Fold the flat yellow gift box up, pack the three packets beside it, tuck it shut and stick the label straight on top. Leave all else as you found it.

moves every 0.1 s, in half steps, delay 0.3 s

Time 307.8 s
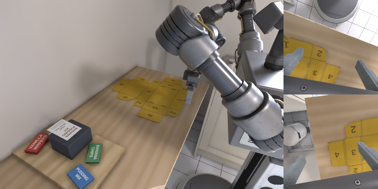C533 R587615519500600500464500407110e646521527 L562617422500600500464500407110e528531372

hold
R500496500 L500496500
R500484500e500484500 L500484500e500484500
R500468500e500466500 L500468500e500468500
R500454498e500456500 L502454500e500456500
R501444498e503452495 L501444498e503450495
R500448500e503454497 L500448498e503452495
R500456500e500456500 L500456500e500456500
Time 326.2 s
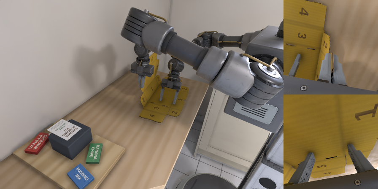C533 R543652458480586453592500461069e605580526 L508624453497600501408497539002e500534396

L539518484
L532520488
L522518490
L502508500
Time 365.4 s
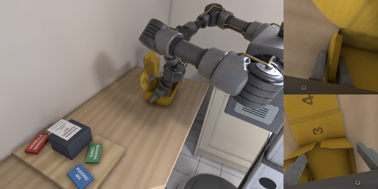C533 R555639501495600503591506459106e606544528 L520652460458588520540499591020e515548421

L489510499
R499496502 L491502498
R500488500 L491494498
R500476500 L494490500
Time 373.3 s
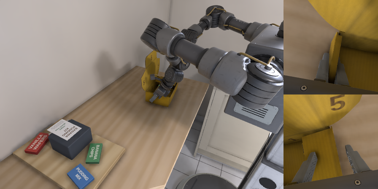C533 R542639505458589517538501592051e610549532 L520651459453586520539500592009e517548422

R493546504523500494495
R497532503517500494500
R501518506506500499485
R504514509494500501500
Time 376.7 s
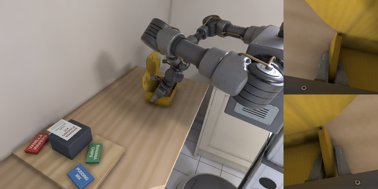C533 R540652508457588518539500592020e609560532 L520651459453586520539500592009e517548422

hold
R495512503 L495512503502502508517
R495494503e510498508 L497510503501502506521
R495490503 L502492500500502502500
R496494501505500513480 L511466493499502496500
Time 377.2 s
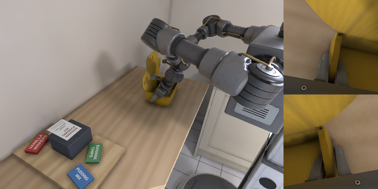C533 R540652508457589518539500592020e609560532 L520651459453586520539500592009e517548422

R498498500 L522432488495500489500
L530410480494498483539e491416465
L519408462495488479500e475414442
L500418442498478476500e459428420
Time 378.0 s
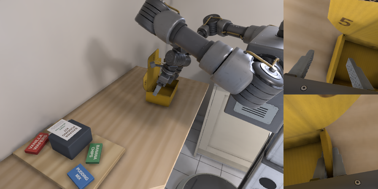C533 R540650508452585520539500592009e611558533 L522627447469594513526495597069e508526405

R430500499500506500500 L434488401508450483500e449502364
R421500499500506500500 L434488401508450483500e460506359
R418500500500506500500 L436488401508450483500e472510355
R416498501500506502500 L436488403508450483500e482514354
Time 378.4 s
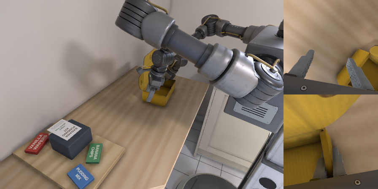C533 R531650508452585521541500591009e605559529 L509624427478597509489488599069e496526377

R418498500502506501500 L437488405509452485500
R419498500502506501500 L437486405509452485500
R418500500500506502500 L436486403508450483500
R420498502500506502500 L437488405508452483500
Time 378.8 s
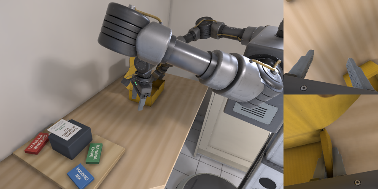C533 R514650508453585524545500589009e594561519 L496621407486599509454485588069e492528347

R428500502 L435488405507452486500e526528390
R444500500500504500517 L437486405507452486500e530526406
R468502502 L437484407509450485500e530532416
L437486407508450483500e529532427
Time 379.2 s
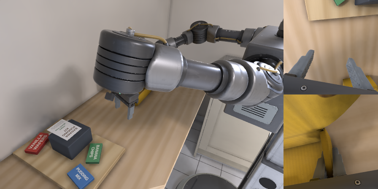C533 R497650508454585525548500588009e584565506 L482619386494599512425488565069e495535320

L438488410507454486500
R502502500500500502500 L443488420505458488500
L455490437504466491500
R502496500500500500500 L468492456504476493500
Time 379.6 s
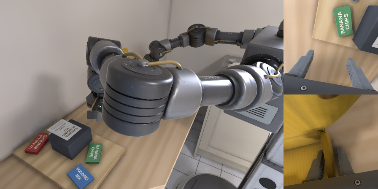C533 R493650508455585526549500587026e581567501 L469616367501598518406495534069e502542304

R509476496497500495500 L482496478501486496500
R520452491493500489500 L494498493
R535422485489500482500
R553408480486500477500
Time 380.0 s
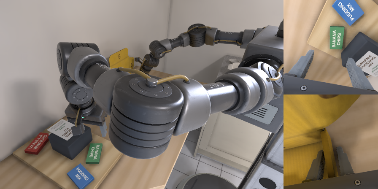C533 R494648508456586525549500587026e581565501 L462614357503598522401500516069e504544300

R580416490483504482500
R604442503483506488500
R618466520483508496500
R624480526484508502500e603480604 L503498503
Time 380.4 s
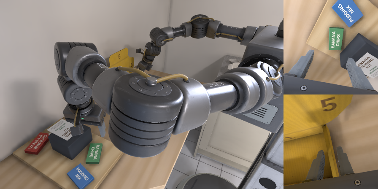C533 R504632505467593517550502587026e585551507 L462614356503598521401500516069e503544301

R629486527484508504500
R627484522484508502500
R627482520484508502500
R625484522486508503500
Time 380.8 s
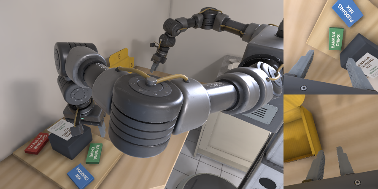C533 R532626510467594508555512583026e605547528 L462614357503598521401500516069e503544300

R624486524486508503500
R615488523486508501500
R593490518488506501500
R565492511492504500500e575498518
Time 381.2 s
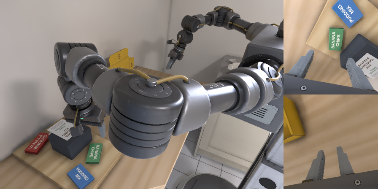C533 R554623514465594502559520578026e630547542 L462614356503598521401500516069e504544300

R534496504e541492508
Re515496502
hold
hold
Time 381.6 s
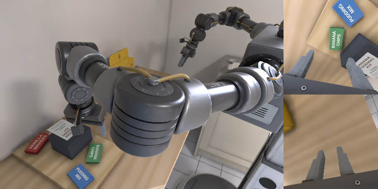C533 R569621516464593497561526575026e646547546 L462614357503598521401500516069e503544300

hold
hold
L500498500
R500498502
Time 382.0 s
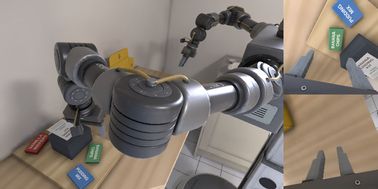C533 R569621516465594497561525575026e646547546 L462614357503598521401500516069e503544300

hold
hold
hold
B504500500
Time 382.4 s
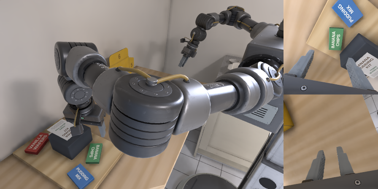C533 R569621517465594497561525575026e647546546 L462614357503598521401500516069e503544301

B515500500
R498502500 B531500500
B545500500
B554500500
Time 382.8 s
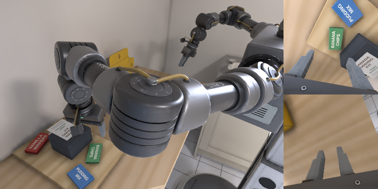C533 R568620517464593497561525575026e645546548 L461613357503598521401499516069e502544302

B559500500
B556500500
B547500500
B535500500
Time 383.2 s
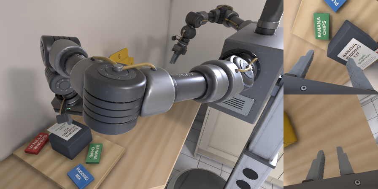C533 R551621532465594497561525575026e629547561 L444614372503598521401500516069e485544315

B519500500
hold
R507496494500502502500
hold
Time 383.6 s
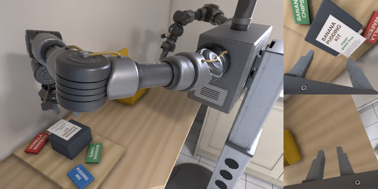C533 R538621542465594497561525575026e617547571 L431614382503598520401500516069e473544325

hold
hold
hold
hold
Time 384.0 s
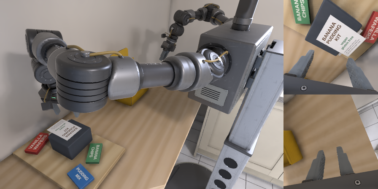C533 R540621540464593498562526574026e617547571 L433613381503598521401499516069e474544325

hold
hold
hold
L474508494500500500497
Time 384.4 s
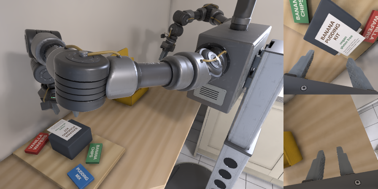C533 R539621541464593497562526574026e617547571 L432614381503598521401500516069e474544325

L447516487
L420526477
L400530472
L391534470
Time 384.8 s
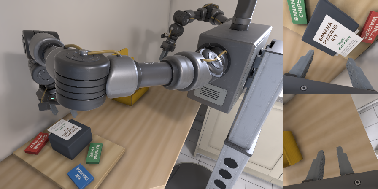C533 R539621541464593497562526574026e617547571 L427615380503598521401500516066e472544328

L396532471498498500500
L414526476
L436518483
L465508492
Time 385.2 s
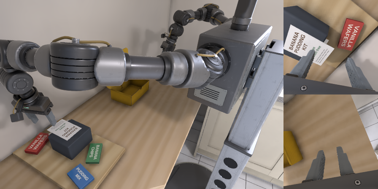C533 R539621541464593497562526574026e617547571 L407622373504598521401501515066e464543345

L487502497
hold
hold
L500518498
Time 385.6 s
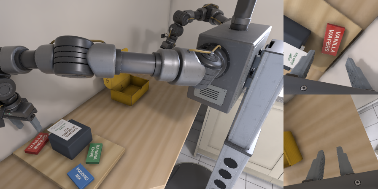C533 R539621541464593497562526574026e617547571 L398624372504598520401501515066e459547359

L500540500
L500562498500502500500
L500574498
L500574498
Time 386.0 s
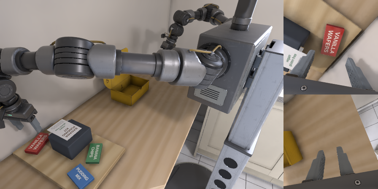C533 R539621541464593497562526574026e617547571 L398628371503598520401500515066e459549358

L500562500e498546507
L500550500e498540509
L500540500e500530506
L500522500e499516502
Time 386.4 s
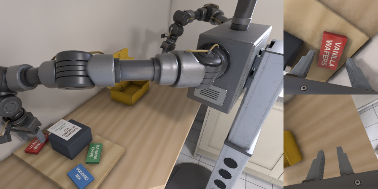C533 R539621541464593497562526574026e617547571 L398643371504598520401500516066e458558359

hold
hold
L500498500500500500492
hold
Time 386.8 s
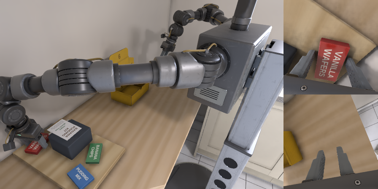C533 R539621541464593497562526574026e617547571 L398648371503598520401500516066e458563360

L500498502
hold
hold
hold
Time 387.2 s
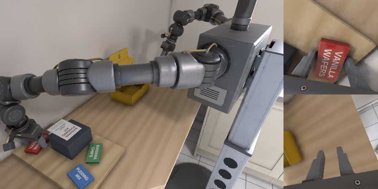C533 R539621541464593497562526574026e617547571 L398648371503598520401500516058e458563360

L500500500500500500497
hold
L500500500500500500497
hold
L500500500500500500497
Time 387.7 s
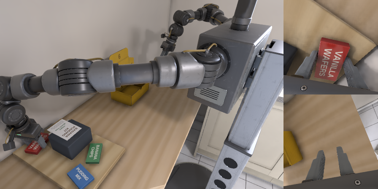C533 R539621541464593497562526574026e617547571 L398648371503598520401500516055e458563360

hold
L500486500
L500462500
L502430500
L504400501
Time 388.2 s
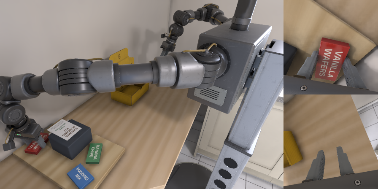C533 R539621541464593497562526574026e617547571 L398648371504598520401500516051e457562360

L518388516
L543398539500504500500
L569428563500508500500
L588464579500510500500e528476425
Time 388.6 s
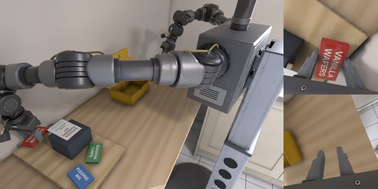C533 R539621541464593497562526574026e617547571 L398632371503598520401500516051e459551357

L597492591500510500500e522486447
L601504598501510498500e513494470
L603506598501510498500e505498488
L603504598501510498500
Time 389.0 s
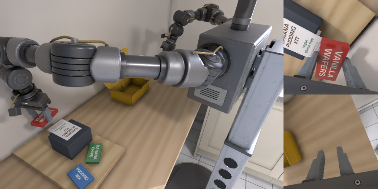C533 R539621541464593497562526574026e617547571 L413620385504598520402499521051e464544343

L605504597502510500500
L605504597502510500500
L605506599501510498500e484490551
L604506600501510498500e483484562
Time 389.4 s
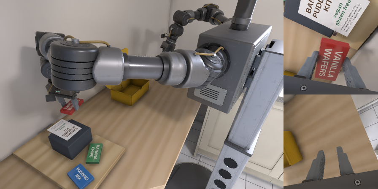C533 R539621541464593497562526574026e617547571 L433620405505598519404499528051e464544343

L602506600500510498500
L600506603500510498500
L593508608501510498500
L586510612501510498500e489494618
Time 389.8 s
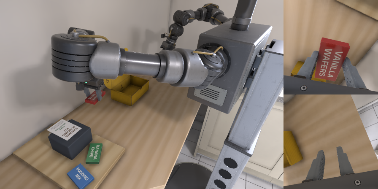C533 R539621541464593497562526574026e617547571 L454621425506598519406499534051e461541355

L577512619501510498500e498492630
L570512623501510498500e508494638
L564516622500510500500e513510635
L563524620500510500500
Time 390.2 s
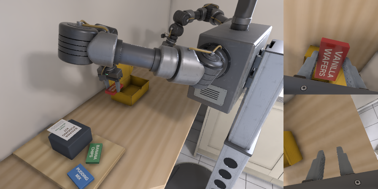C533 R539621541464593497562526574026e617547571 L472623447508598519409499541051e458539380

L551548594502508500500
L529580559
L510600524
L501598504
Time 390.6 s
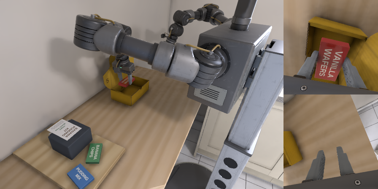C533 R539621541464593497562526574026e617547571 L486627472509598517412500547051e462543406

L497582497
L500556498
L500530498500500500516
L500512498
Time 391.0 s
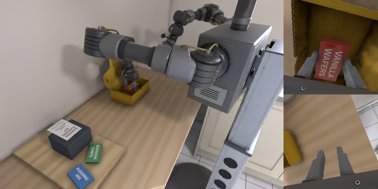C533 R539621541464593497562526574026e617547571 L488646477510598518412500548051e462557412

hold
hold
L500486500e500486500
L500464500e499470496
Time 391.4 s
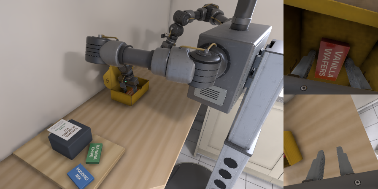C533 R539621541464593497562526574026e617547571 L488652477510598518412500548067e462560412

L500434500e500450494
L502408500e501436489
L495398487500498500506e500430477
L483406465498496500500
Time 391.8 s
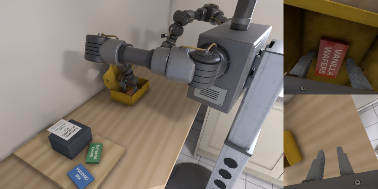C533 R539621541464593497562526574026e617547571 L488648477510598518412500548067e462555411

L467428436496492501500
L455456410494488501500
L449478395492486502500
L445484388492486500500e489486398
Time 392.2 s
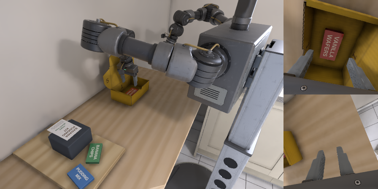C533 R539621541464593497562526574026e617547571 L486628473509598518411500546073e461542402

L443484390492486500500e495486398
L444486394492488502500e500488403
L443488395490488502500e506480410
L439490396490488502500e511478415
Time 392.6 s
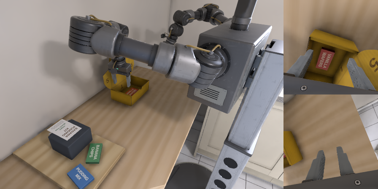C533 R539621541464593497562526574026e617547571 L475623451507599514407501537073e459539381

L435490397491488504500e514486418
L433492397491490504500e516490426
L433492399488490503500e517488436
L431492400488490503500e517492438
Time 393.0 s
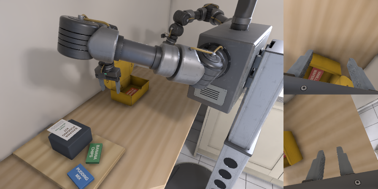C533 R539621541464593497562526574026e617547571 L463620429504600509404501529073e461535362

L432490402489490505500e515502447
L437492407491490504500e514506451
L446494419491492504500
L457494437493494504500
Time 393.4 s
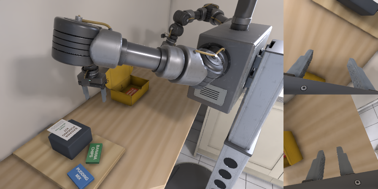C533 R539621541464593497562526574026e617547571 L449618408502600502402501522073e464535349

L474496461
L488498485
hold
hold
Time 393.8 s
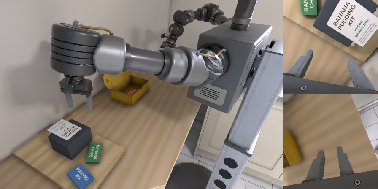C533 R539621541464593497562526574026e617547571 L439617393500600497401500517073e466536342

hold
hold
hold
hold
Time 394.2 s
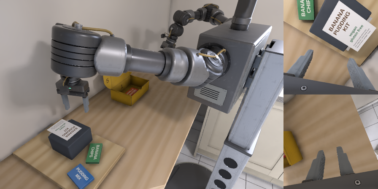C533 R539621541464593497562526574026e617547571 L438617392499600497401500517073e466536342

hold
B497500505
B487500519
L501500496500498500500 B474499538
R502494491 B465498552
B465498553
